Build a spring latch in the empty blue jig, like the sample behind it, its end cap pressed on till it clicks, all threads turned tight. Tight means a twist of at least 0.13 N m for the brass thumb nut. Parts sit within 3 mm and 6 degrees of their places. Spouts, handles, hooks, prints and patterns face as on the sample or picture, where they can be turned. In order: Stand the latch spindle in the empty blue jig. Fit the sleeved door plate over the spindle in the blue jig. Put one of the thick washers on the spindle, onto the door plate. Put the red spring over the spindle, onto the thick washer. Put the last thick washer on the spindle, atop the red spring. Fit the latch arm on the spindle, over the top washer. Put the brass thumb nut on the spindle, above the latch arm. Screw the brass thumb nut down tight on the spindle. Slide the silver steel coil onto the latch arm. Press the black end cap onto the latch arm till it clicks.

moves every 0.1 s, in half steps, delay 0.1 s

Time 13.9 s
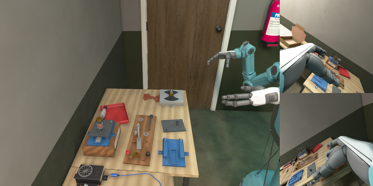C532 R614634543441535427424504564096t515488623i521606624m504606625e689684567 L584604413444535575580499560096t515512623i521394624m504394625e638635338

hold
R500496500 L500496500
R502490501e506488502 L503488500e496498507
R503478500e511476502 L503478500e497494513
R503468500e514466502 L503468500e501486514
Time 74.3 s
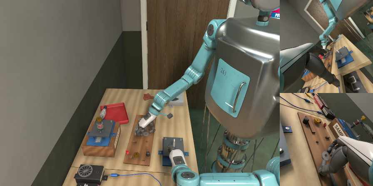C532 R501701464500600501409500459020t517522607i517571608m506543574e575640524 L528670388495590544512544411096t515512623i524395624m506394625e599627342

Ri501495500
Rt500499500i501495500
Rt500496500i501495500
Ri500495501
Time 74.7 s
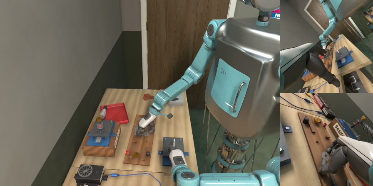C532 R501701464500600501409500459017t517523607i518566607m506543574e575640524 L528670388495590544512544411096t515512623i524395624m506394625e599627342

hold
Ri500495501
Ri501495500
Ri501495500
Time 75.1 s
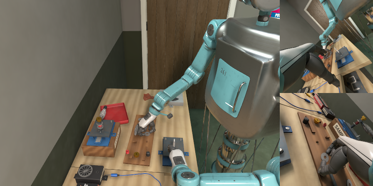C532 R501701464500600501409500459018t517519607i518561608m506543574e575640524 L528670388495590544512544411096t515512623i524395624m506394625e599627342

Rt500502499i500499499
Rt500505499i500498499m500500498
R500500500i500498498m500500497e495496506
R500492500
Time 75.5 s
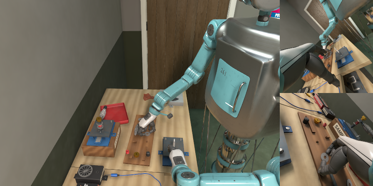C532 R502701464500600501409500458017t517521607i518562608m506543573e574640525 L529670388495590544512544411096t515512623i524395624m506394625e599627342

R497484500m500500497
R498476499i501495498m500500497
R498472499
R500472500t500503499i501495499m500500497
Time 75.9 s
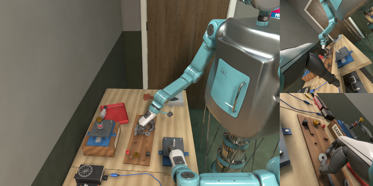C532 R501698464500600501409500459013t517523606i518559607m507543569e574640526 L528670388495590544512544411096t515512623i524395624m506394625e599627342

R499478502t500503499m500500497
R500488500t501504500i500497501m500500506
Rt501504501i500497502
Rt501504501i500496501
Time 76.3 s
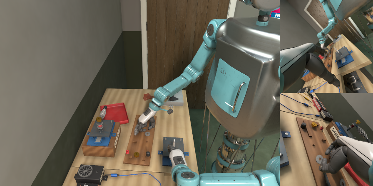C532 R501694464500600501409500459007t517527606i519555608m507543572e573639527 L528670388495590544512544411096t515512623i524395624m506394625e599627342

Rt500505500i500496500
Rt500505500
Rt500505500
Rt500502500i499509500
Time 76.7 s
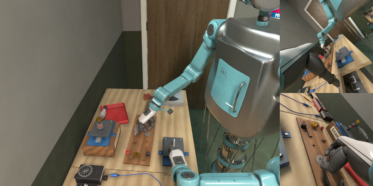C532 R501694464500600501409500459000t518533607i519551608m507543574e573639527 L528670388495590544512544411096t515512623i524395624m506394625e599627342

Rt500494501i498515500
Rt499489500i498519500
Rt499486500i498517500
Rt499490501
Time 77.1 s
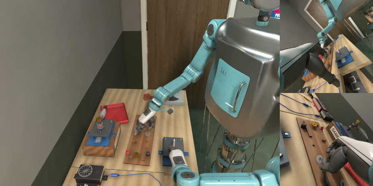C532 R501694464500600501409500459017t517524607i517570608m507543574e573639527 L528670388495590544512544411096t515512623i524395624m506394625e599627342

Rt499494500
hold
hold
R502502501
R506512502
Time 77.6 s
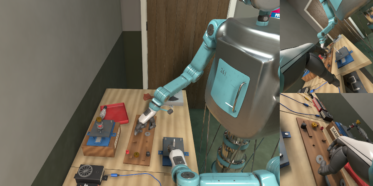C532 R502694464500600501409500459026t516519607i516575608m507543574e574639527 L528670388495590544512544411096t515512623i524395624m506394625e599627342

R510524504
R510530501
R507528501498500499500
R503522500
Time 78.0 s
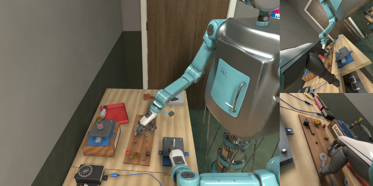C532 R503699464500600501409500459026t516519607i516575608m507543574e575640526 L528670388495590544512544411096t515512623i524395624m506394625e599627342

R500518500
hold
hold
Ri500500501
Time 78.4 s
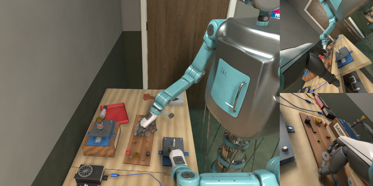C532 R503701464500600500409500459026t516518607i516575607m507543574e575640526 L529670388495590544512544411096t515512623i524395624m506394625e599627342

R500504500500500500500t501505500i501495501
hold
R502504501
Ri500495500
Ri500495500
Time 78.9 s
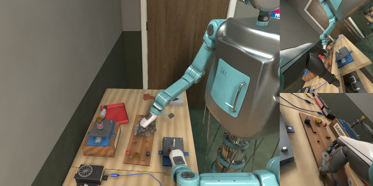C532 R503701464500600500409500459019t517523607i517570607m507543574e576640526 L528670388495590544512544411096t515512623i524395624m506394625e599627342

Rt500502500
Rt500503500i500496501
Rt500504500i500496501
Rt500500499i500499500
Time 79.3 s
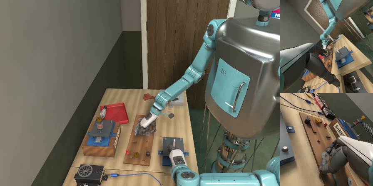C532 R503701464500600500409500459015t517524607i517566608m507543574e576640526 L529670388495590544512544411096t515512623i524395624m506394625e599627342

Rt500502499i500498499m500500498
Rt500503498i500497498m500500497
Rt500504499
Rm500500497
Ri501496499m500500497
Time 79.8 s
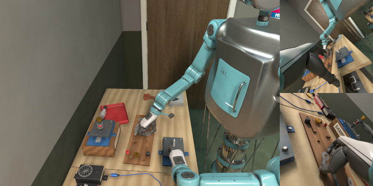C532 R503701464500600500409500459015t517525607i517566607m507543571e576640526 L529670388495590544512544411096t515512623i524395624m506394625e599627342

R500500500m500500497
R500496500
R500494500m500500497
R500490500
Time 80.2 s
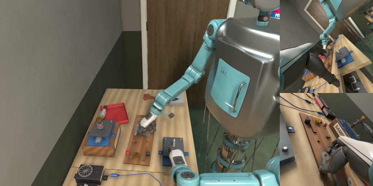C532 R503701464500600500409500459014t517526607i518566608m507544568e576640526 L528670388495590544512544411096t515512623i524395624m506394625e599627342

R500484500
R499478502m500501498
R500474500
R500474500
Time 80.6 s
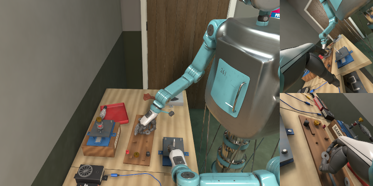C532 R503697464500600500409500459015t517526607i518566608m507544565e575640527 L528670388495590544512544411096t515512623i524395624m506394625e599627342

R500482500
R500492500
hold
hold
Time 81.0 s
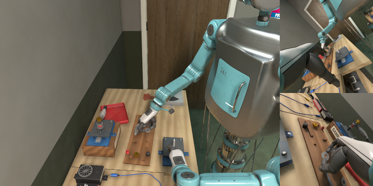C532 R503694464500600500409500459015t517526607i518566608m507545565e575639527 L528670388495590544512544411096t515512623i524395624m506394625e599627342

hold
hold
R498500499
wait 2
R501498498
R512488489497498503500
R525478474495498506500
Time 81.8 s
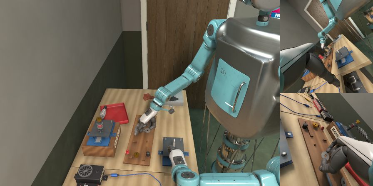C532 R503694464500600500409500458015t517526607i518566608m507545565e575639527 L528670388495590544512544411096t515512623i524395624m506394625e599627342

R542464457492496509500
R556456445491494508500
R563450436492492506500
R566448430492492503500
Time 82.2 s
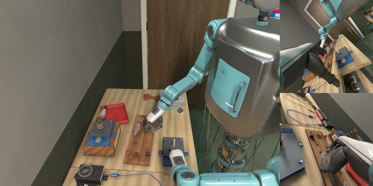C532 R514685452494600493411492455015t517526607i518566608m507545565e583642525 L529670388495590544512544411096t515512623i524395624m506394625e599627342

R567452429494492500500
R567456429495492496500
R566462430499490492500
R559470435502490489500
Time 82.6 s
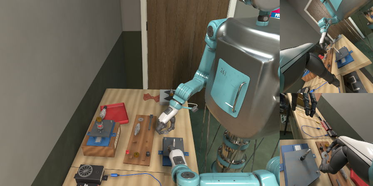C532 R528675437497599490414492450015t517526607i518566608m507545565e587644516 L528670388495590544512544411096t515512623i524395624m506394625e599627342

R541492453502494491500e496506465
R522512474501498493500e488500490
R508516491e489498504
hold
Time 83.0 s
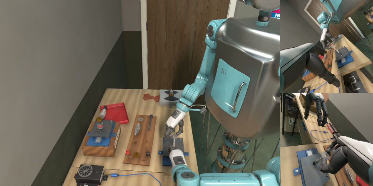C532 R534676431502600491415497448015t517526607i518566608m507545565e586645512 L528670388495590544512544411096t515512623i524395624m506394625e599627342

hold
R500500500
hold
R500504500
R502508501501498498500
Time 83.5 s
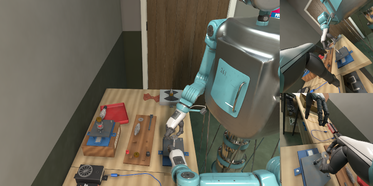C532 R534676431502600491415497447015t517526607i518566608m507545565e586645512 L528670388495590544512544411096t515512623i524395624m506394625e599627342

R503514500
R500516500
R500520500
R500524500
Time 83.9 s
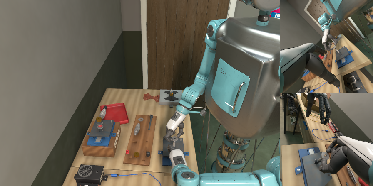C532 R534679431503600492415498447015t517526607i518566608m507545565e586645512 L528670388495590544512544411096t515512623i524395624m506394625e599627342

R500530500
R500532500
R500532500
R500532500
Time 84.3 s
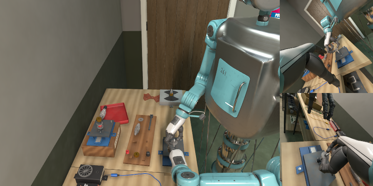C532 R534686431503600492415498447015t517526607i518567608m507545565e587645513 L528670388495590544512544411096t515512623i524395624m506394625e599627342

R500528500
R500524500t501502499
R500516500
hold
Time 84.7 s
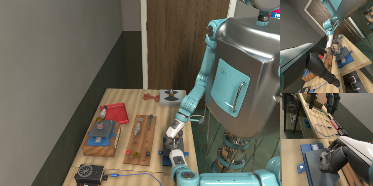C532 R534691431503600492415498447015t518526607i518566608m507545565e588645513 L528670388495590544512544411096t515512623i524395624m506394625e599627342

hold
Ri500497499
Rt500501500i500499500
Rt500499500i500501500
Rt500498500
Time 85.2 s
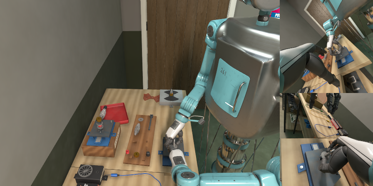C532 R534691431503600492415498447015t518526607i518567608m507545565e588645513 L528670388495590544512544411096t515512623i524395624m506394625e599627342

Rt500497500i500503500
Rt500497500i500503500
Rt499495500i499506500m500499503
Rt499495500i499507500m500499505
